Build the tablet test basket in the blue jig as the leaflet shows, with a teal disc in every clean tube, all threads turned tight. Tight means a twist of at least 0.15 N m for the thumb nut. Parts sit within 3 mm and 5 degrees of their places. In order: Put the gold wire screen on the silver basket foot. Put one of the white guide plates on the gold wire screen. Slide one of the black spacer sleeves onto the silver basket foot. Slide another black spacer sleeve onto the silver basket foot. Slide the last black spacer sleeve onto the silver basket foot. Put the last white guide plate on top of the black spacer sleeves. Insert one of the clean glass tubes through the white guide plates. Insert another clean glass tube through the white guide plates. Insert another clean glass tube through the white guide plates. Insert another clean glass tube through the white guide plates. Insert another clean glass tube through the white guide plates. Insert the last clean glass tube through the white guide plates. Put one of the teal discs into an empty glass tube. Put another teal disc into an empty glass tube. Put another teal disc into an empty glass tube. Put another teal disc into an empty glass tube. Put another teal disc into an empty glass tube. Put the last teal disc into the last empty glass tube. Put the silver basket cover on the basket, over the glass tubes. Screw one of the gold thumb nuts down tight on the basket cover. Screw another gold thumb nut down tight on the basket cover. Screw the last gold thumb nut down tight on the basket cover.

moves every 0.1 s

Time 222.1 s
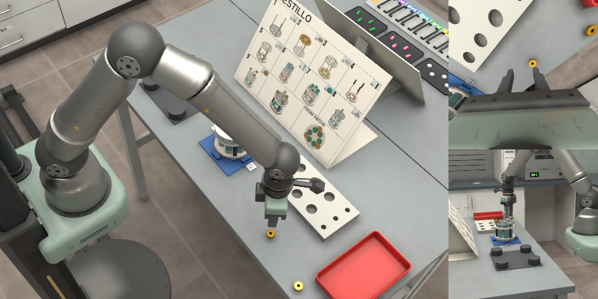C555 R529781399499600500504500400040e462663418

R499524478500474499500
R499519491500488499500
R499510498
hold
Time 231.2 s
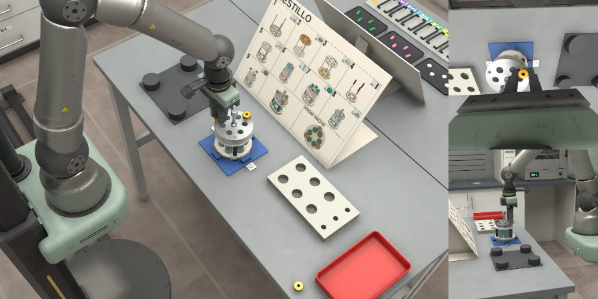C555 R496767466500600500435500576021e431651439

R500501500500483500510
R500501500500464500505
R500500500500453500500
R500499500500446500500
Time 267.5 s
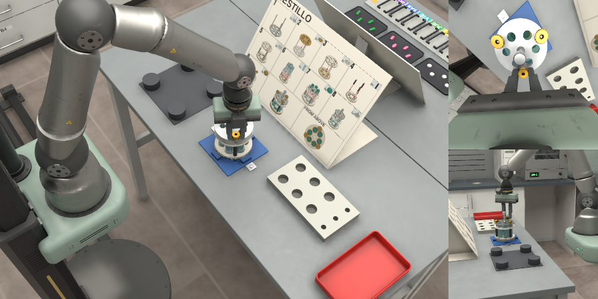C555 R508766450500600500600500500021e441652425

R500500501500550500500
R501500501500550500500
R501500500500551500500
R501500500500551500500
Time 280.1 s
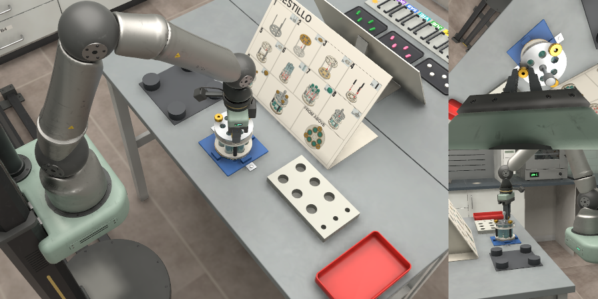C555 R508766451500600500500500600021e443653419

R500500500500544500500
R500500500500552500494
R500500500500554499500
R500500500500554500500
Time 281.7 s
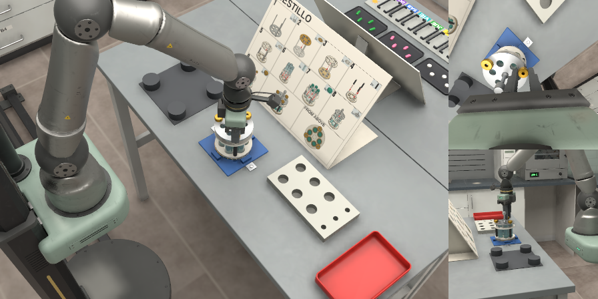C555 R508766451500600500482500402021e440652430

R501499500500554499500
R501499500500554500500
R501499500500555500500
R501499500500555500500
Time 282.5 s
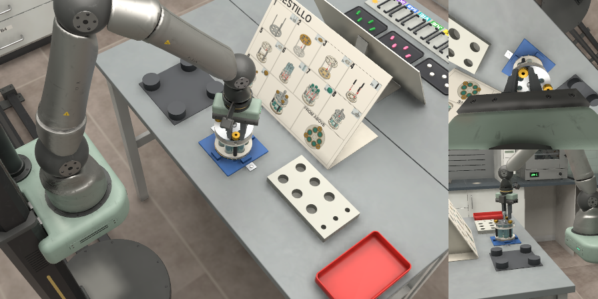C555 R508767451500600500404500529021e438652434

R500499500499555500500
R500499500500554500500
R500499499500547500500
R500499500500538500500
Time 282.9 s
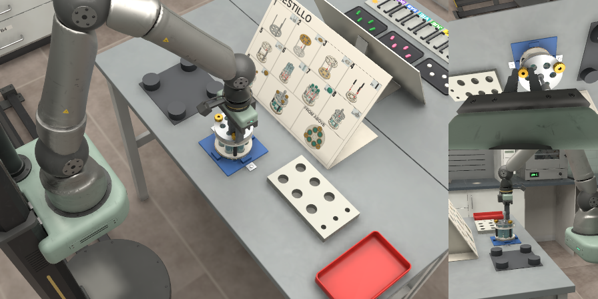C555 R508767451500600500450500587021e438652437

R500499500500522500500
R500499500500508500500
hold
hold
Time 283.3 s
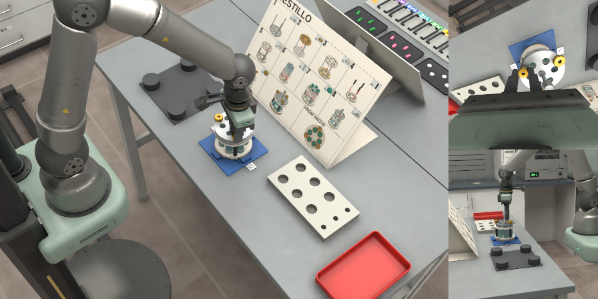C555 R508767451500600500463500593021e437652438

R500499500500483500510
R500499500500466500505
R500499500500455500500
R500500500500448500500
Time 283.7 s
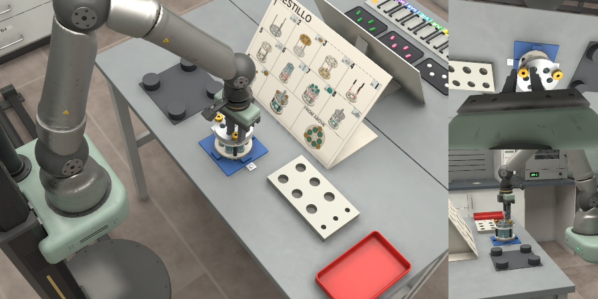C555 R508766451500600500420500560026e438652436

R500500500500446500500
R500500499500445500500
R500500500500445500500
R500500500500446500500
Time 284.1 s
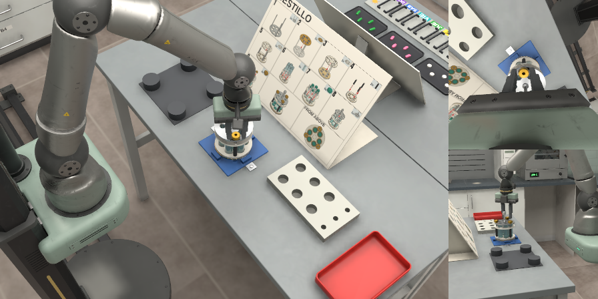C555 R508766451500600500402500480026e438652434

R500500500500446500500
R500500500500445500500
R500500500500445500500
R500500500500445501500
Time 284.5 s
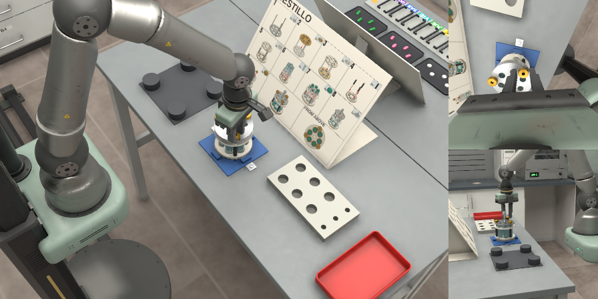C555 R508766450500600500450500413026e439652431

R500500500500446501500
R500500500500446500500
R500500500500445500500e502500491
R500500500500445500500
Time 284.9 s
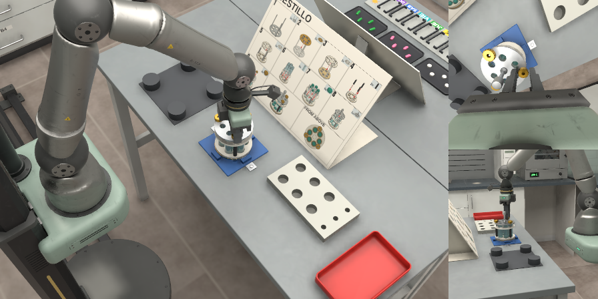C555 R508766451500600500531500405026e440652428

R500500500500446500500
R499500501500446500500
R500500500500445500500
R500500499500445500500
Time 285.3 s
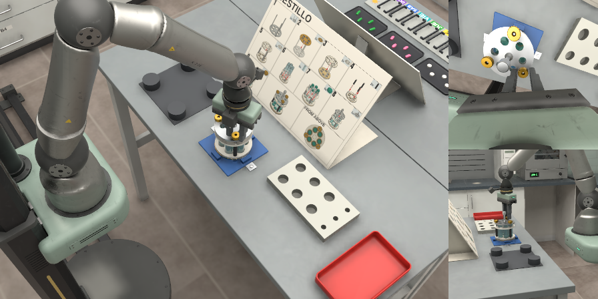C555 R508766451500600500592500460026e441652426

R500500500500446500500
R500500500500446500500
R500500500500445500500
R500500500500445500500
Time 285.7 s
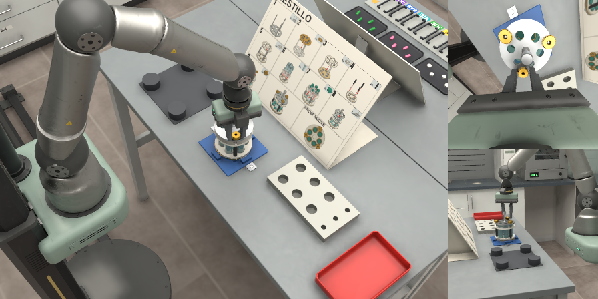C555 R508766451500600500591500542026e441652423

R500500500500446500500
R500500500500446500500
R500500500500445500500
R500500500500446500500
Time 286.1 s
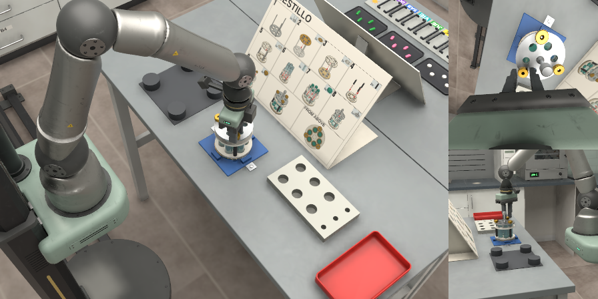C555 R508766451500600500529500596026e443652421

R500500500500453500500
R500500500500464500490
R500500500500494500500
R500500500500525500500
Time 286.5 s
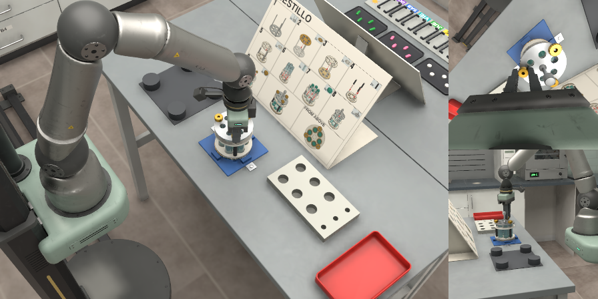C555 R508766451500600500500500600021e443653419

R500500500500543500500
R500500500500552500494
R500500500500555500500
R500500500500555500500
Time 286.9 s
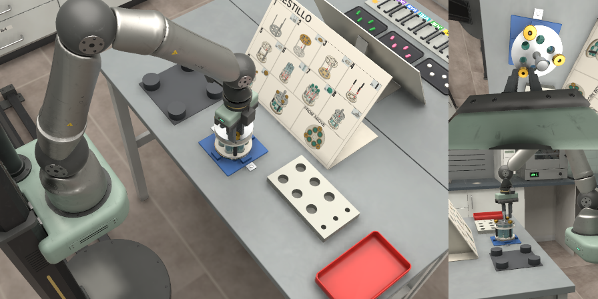C555 R508766451500600500571500570021e442652422

R500500500500554500500
R500500500500554500500
R501500500500555500500
R501500500500555500500
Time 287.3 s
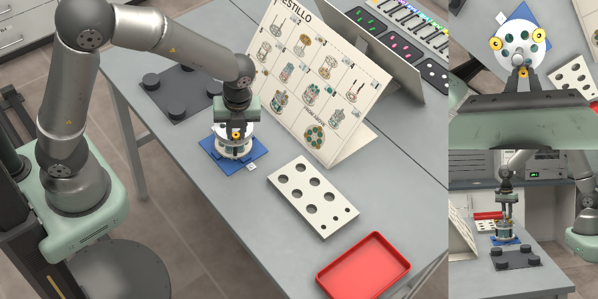C555 R508766451500600500600500493021e441652425

R501500500500555500500
R500500500500554500500
R500500500500554500500
R501500500500555500500
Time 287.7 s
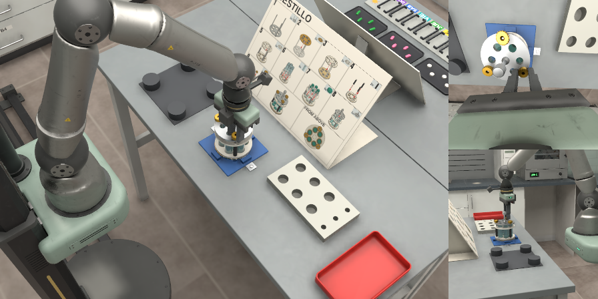C555 R508766451500600500562500422021e440652427

R501500500500555500500
R501500500500555500500e500500502
R501500500499555500500
R501500500500554500500
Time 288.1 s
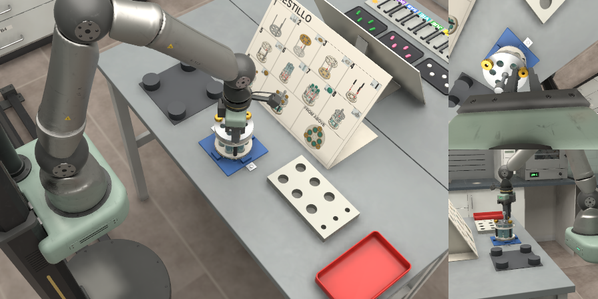C555 R508766451500600500482500402021e440652429

R500500500500554500500
R500500500500555500500
R501500500500555500500
R501500500500555500500
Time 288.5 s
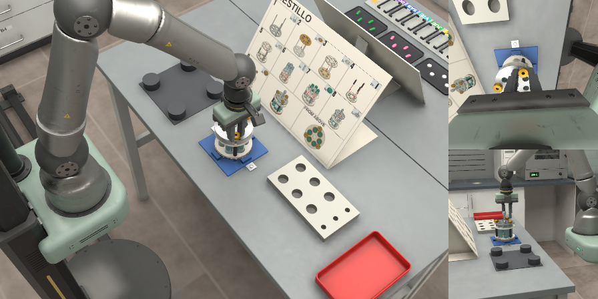C555 R508766451499600500415500448021e439652432

R500500500500555500500
R500500500499554499500
R500500500499554500500
R501500500500555500500
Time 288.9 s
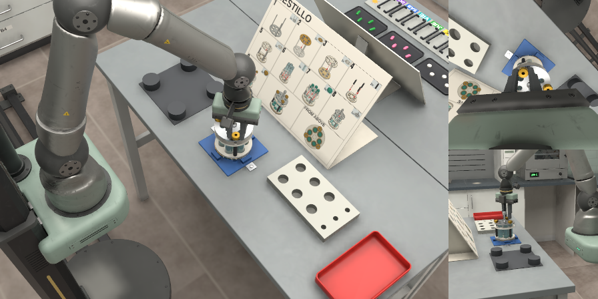C555 R508766451500600500404500529021e438652434

R500500500500555500500
R500500500500553500500
R500500500500547500500
R500500500500539500500
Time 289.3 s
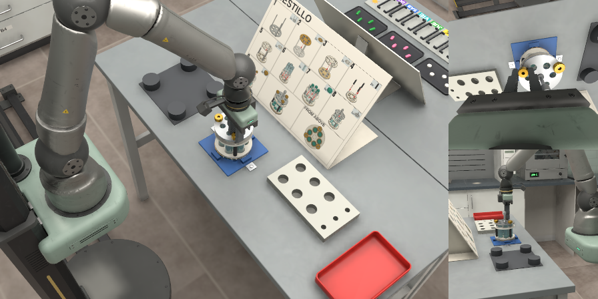C555 R508766451500600500451500587021e438652437

R500500500500523500500
hold
hold
hold
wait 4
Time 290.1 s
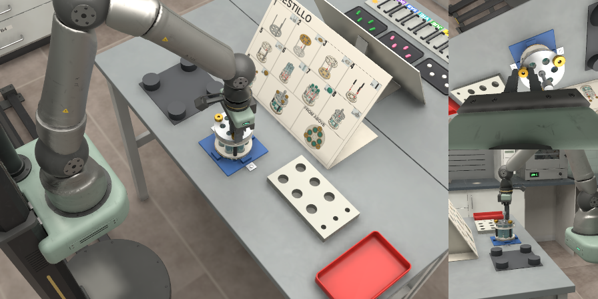C555 R508766451500600500462500593021e437652438

R500501500500484500510
R500501500500466500505
R500500500500455500500
R500499500500449500500
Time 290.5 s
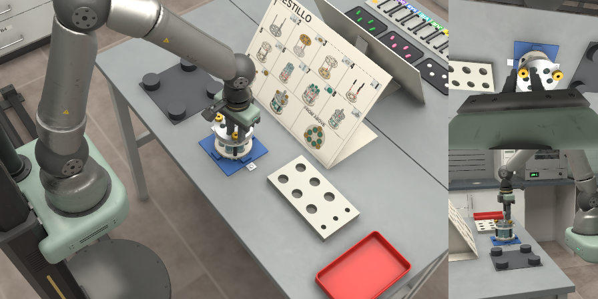C555 R508767451500600500420500560026e438652437

R500500500500446500500
R500500500500445500500
R500500500500445500500
R500500500500445500500
